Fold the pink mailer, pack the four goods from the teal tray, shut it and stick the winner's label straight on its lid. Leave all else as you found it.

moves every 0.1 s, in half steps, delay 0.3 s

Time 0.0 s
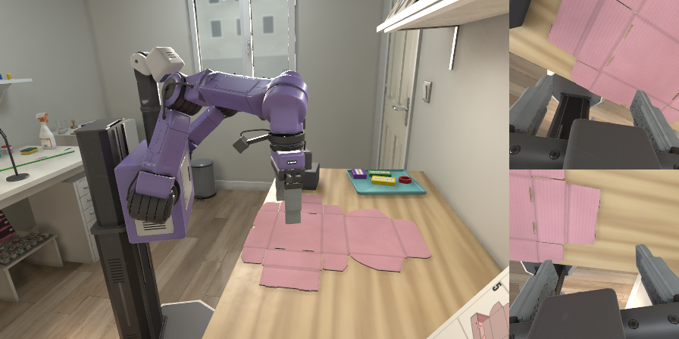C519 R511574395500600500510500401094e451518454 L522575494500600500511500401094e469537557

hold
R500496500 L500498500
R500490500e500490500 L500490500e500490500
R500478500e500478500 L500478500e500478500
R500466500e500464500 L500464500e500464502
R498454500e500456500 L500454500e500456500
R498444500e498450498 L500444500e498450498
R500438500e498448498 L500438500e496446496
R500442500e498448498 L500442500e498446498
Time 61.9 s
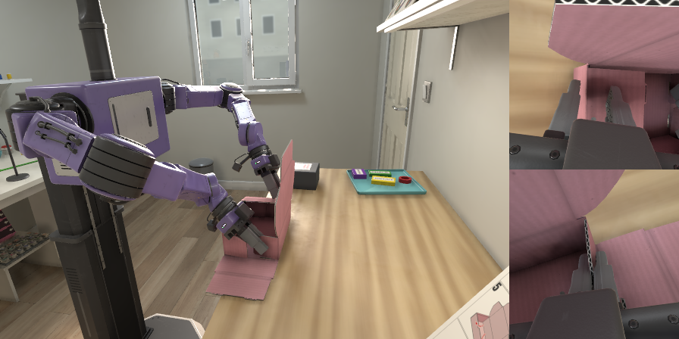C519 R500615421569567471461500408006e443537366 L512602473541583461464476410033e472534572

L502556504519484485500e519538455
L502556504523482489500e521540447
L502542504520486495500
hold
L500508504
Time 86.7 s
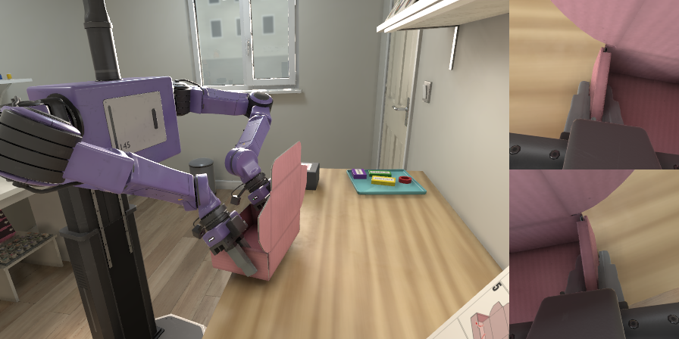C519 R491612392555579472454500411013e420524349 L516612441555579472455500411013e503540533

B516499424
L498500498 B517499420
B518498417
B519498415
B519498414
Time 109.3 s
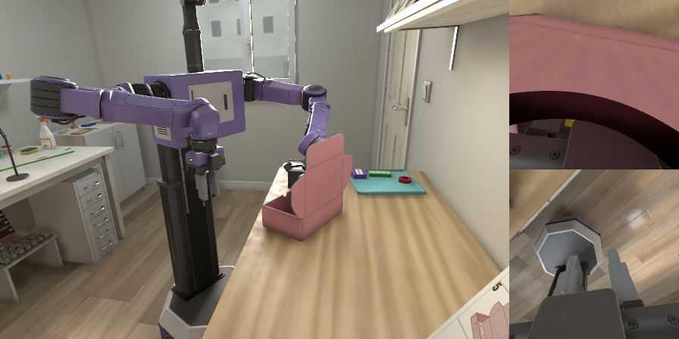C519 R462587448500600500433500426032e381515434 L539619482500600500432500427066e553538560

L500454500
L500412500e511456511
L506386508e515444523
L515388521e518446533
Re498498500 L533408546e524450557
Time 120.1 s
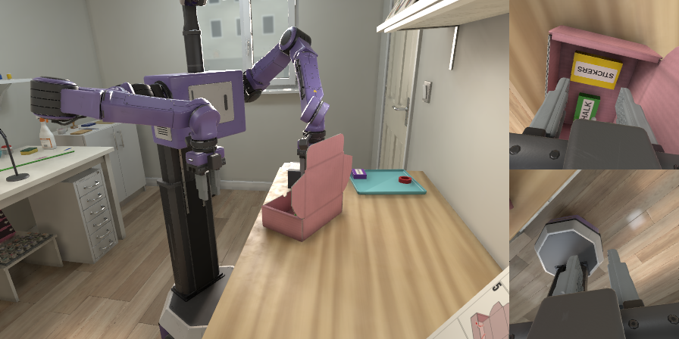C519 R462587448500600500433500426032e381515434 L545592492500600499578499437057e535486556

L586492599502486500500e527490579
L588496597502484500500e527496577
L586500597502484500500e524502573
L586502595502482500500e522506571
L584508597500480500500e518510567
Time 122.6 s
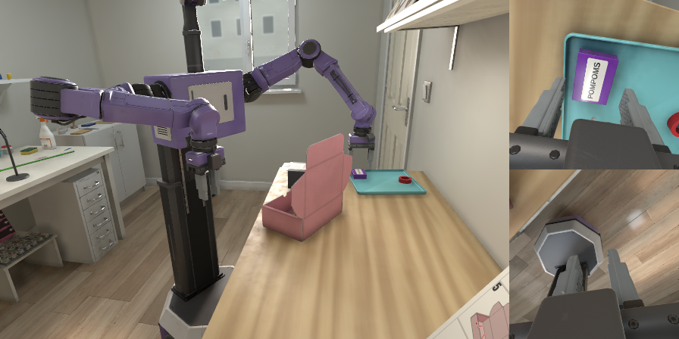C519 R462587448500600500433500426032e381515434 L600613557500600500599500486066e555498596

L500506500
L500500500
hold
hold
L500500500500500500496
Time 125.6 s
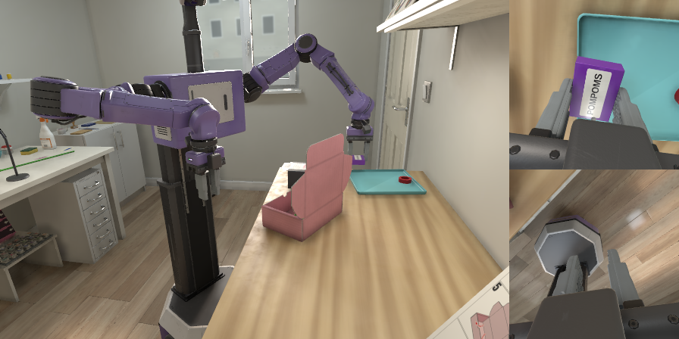C519 R462587448500600500433500426032e381515434 L593599548500600500597500475049e550490595

L420488407500528502500e487488445
L418490407500526500500e484490441
L416494407500522500500
L416496409498520500500
L416498409498516502500
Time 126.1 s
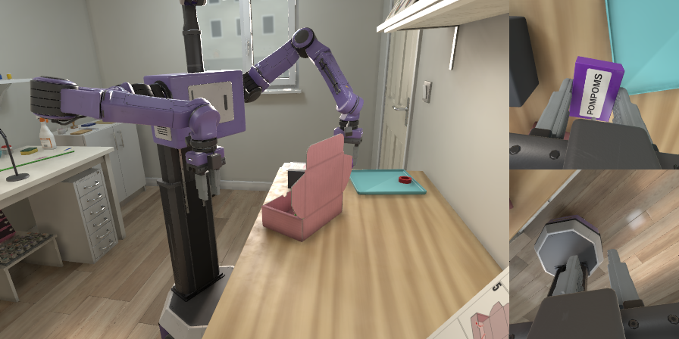C519 R462587448500600500433500426032e381515434 L575596526500600501588500452049e547486583

L416500409498516500500e478502431
L420500407500514500500e476508429
L422500407500514500500e474512429
L426500402498514500500e472516428
L426500400498514500500e470522428
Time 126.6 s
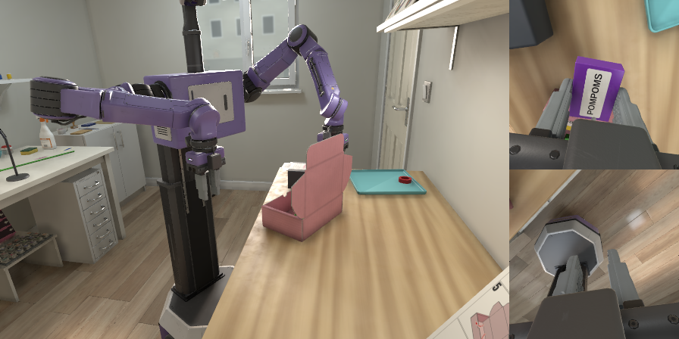C519 R462587448500600500433500426032e381515434 L555595503500600501580500440049e542485567

L434510412498512502500
L450530431500510502500
L471554456498506500500
L487578479
L498580494
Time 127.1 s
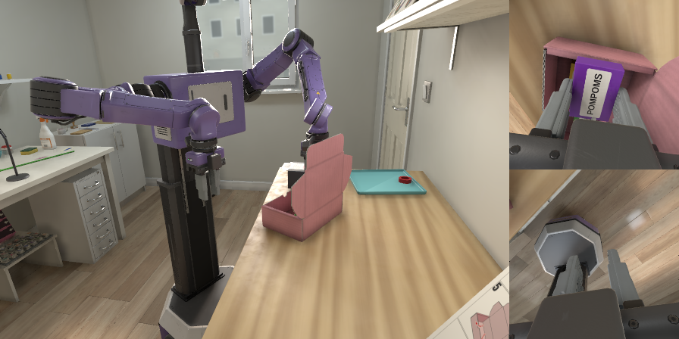C519 R462587448500600500433500426032e381515434 L541597485500600501574501433049e535491551

L502568502
L502542502e507528490
L502520502500500500500
hold
hold
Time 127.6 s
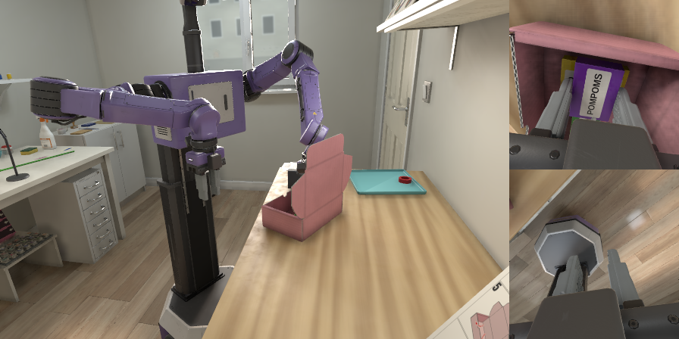C519 R462587448500600500433500426032e381515434 L539612482500600500573500432049e535500544

hold
L500500500500500500512
hold
hold
hold
L500492502
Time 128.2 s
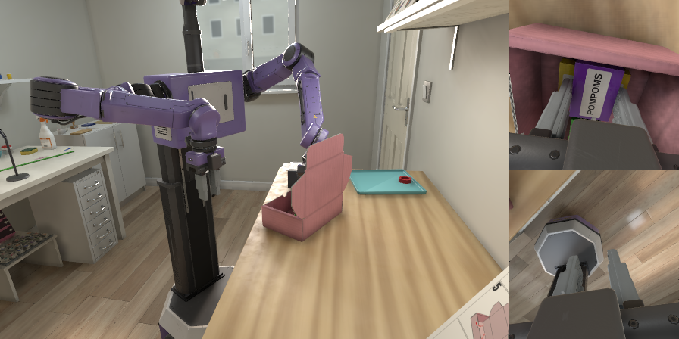C519 R462587448500600500433500426032e381515434 L540613482500600500573500432061e535501544

L500456502
L500416508
L504402534502504498500
L506414564502508496500e504426568
L513438589504514496500
L524454597504516494500
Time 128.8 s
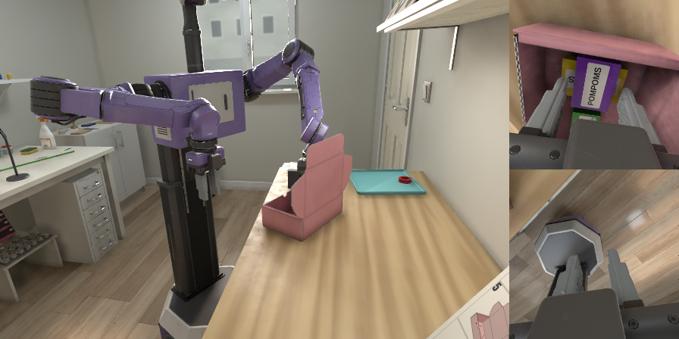C519 R462588448500600500433500426032e381515434 L540604483500600500573500432061e534493548

L544468595506518494500
L563476584505520492500e518474571
L589484573507524492500e530494566
L610490561507528490500e536508558
L623498553507530490500e537518548
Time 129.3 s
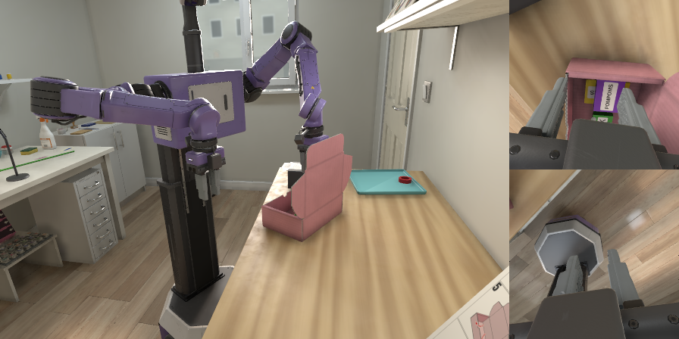C519 R462587448500600500433500426032e381515434 L545591502505600501565498424061e537481565

L627502544505528488500e537526540
L627506542505526488500e534532534
L627508540505524488500e534536530
L625514540505522490500e534540526
L625516540505522490500e534544524
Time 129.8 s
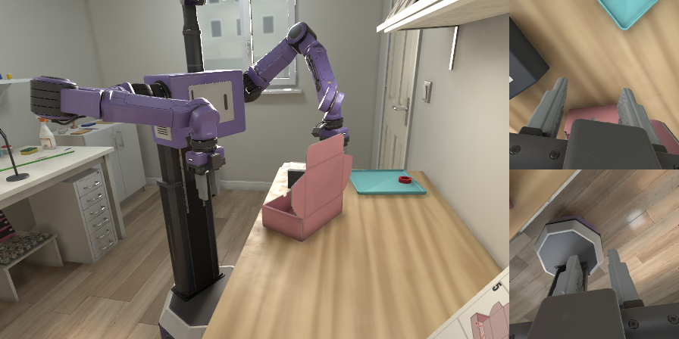C519 R462587448500600500433500426032e381515434 L573590515514599504546497411061e545485577

L625520540504520492500
L625522540504520492500
L625522540504518492500
L623522541503518490500e527558510
L623522541503518490500e527564508
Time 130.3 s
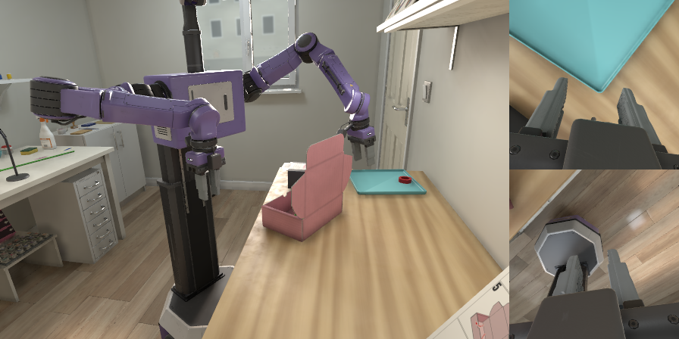C519 R462587448500600500433500426032e381515434 L601594525521598504530498405061e552495582

L623522541504520492500
L625522540504520492500
L616520537504518492500
L580514525
L539506510500506496500
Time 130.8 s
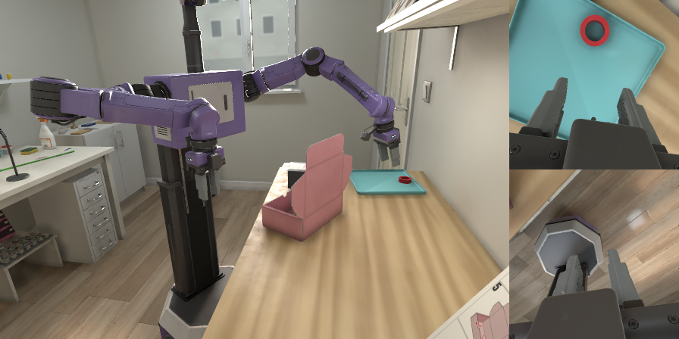C519 R462587448500600500433500426032e381515434 L626598533527596504517500401061e558509583

hold
hold
hold
hold
hold
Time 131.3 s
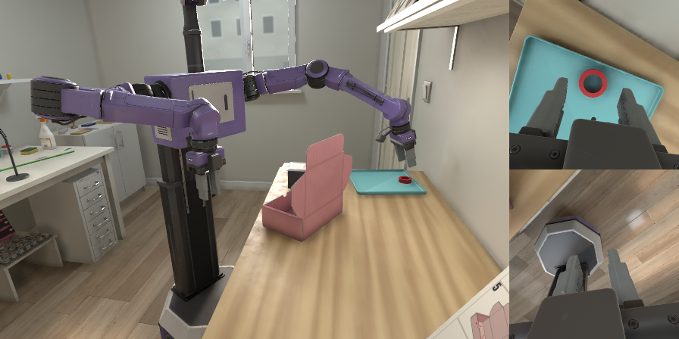C519 R462587448500600500433500426032e381515434 L639601538530595503510500401061e559516581

L500502498
hold
hold
hold
hold
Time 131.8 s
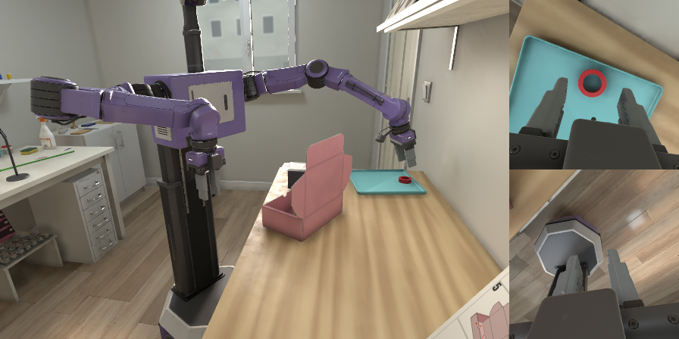C519 R462587448500600500433500426032e381515434 L639601537530595503510500401061e559517581

L500528500
L500554498
L498574498
L500572498
L500562500
L500550500
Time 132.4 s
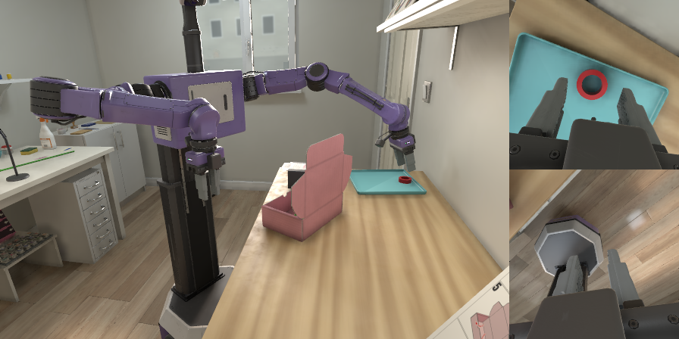C519 R462587448500600500433500426032e381515434 L639610537530595503510500401061e559521578

L500528502
L500512500
hold
hold
hold
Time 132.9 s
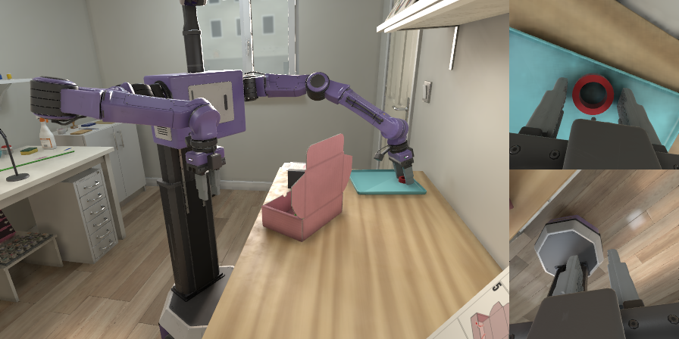C519 R462587448500600500433500426032e381515434 L639618537530595503510500401061e559528576

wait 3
L498498500
hold
hold
L500500502
hold
L500500500500500500496
L500500500
L500500500500500500496
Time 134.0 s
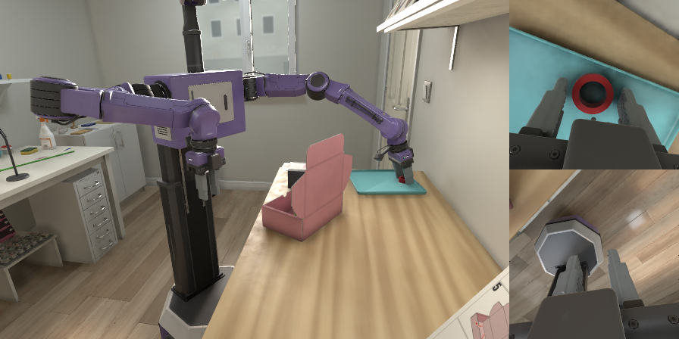C519 R462587448500600500433500426032e381515434 L639618537530595503510500401061e559528576

hold
L500500500500500500496
hold
L500500500500500500496
hold
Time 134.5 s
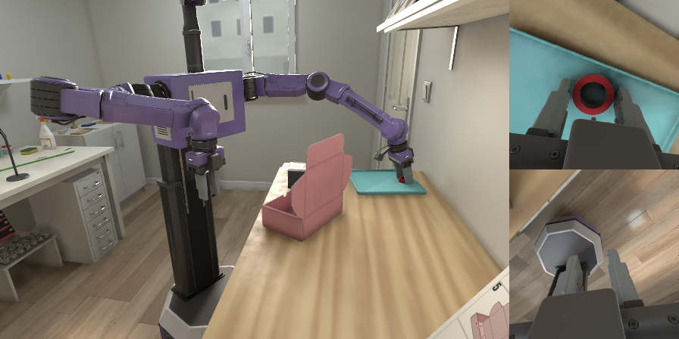C519 R462587448500600500433500426032e381515434 L639618537530595503510500401049e559528576

L500500500500500500496
hold
L500500500500500500496
hold
hold
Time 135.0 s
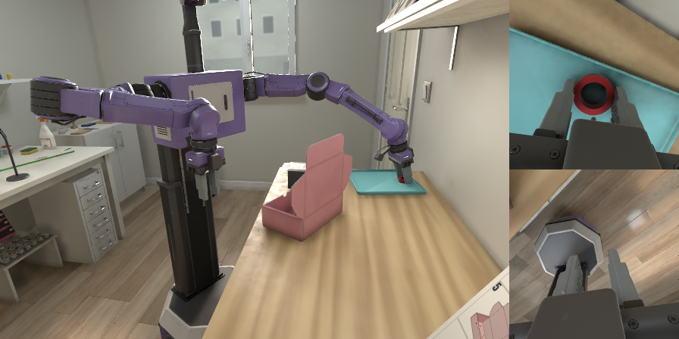C519 R462587448500600500433500426032e381515434 L639618537530595503510500401044e559528576

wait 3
L500478500
L500442500e503460522
L492414496500502500500e502436534
L475408491500508500500
L447428479500516500500
L418456465500528500500
L393480454500536500500e488432535
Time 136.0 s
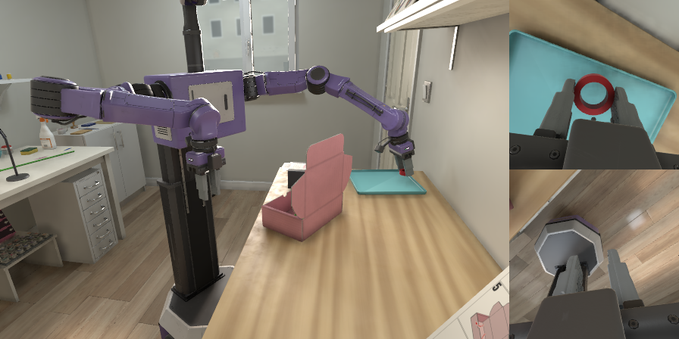C519 R462587448500600500433500426032e381515434 L637606536531595502508500400044e559519581

L381490449500540502500e486442529
L377490447500542502500e485450523
L375490448500542502500e485456515
L375490448500542502500e486462507
L375492448500542502500e486468501
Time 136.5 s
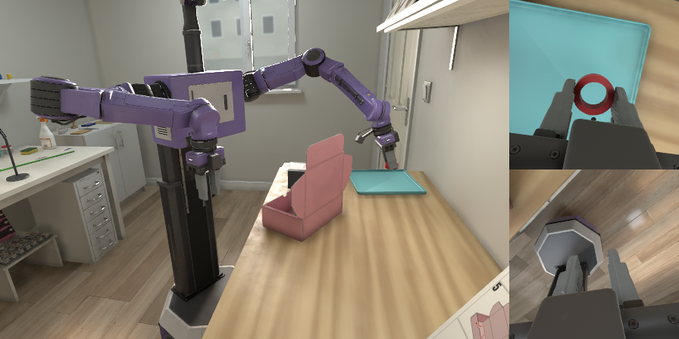C519 R462587448500600500433500426032e381515434 L613599525531595493479500402044e556503588

L376492445500542500500e486470493
L376492445500540500500e485474485
L376492443500536500500e484474475
L378494443500532502500e484476463
L380496441500526502500e481478451
